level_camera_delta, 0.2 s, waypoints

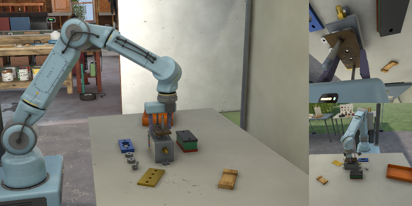R 40 383 1152, 0 100 1, 98 -1 21, 53. Camera 1292, 0 25 97, 100 2 0

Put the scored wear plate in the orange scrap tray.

R500468500500500500490
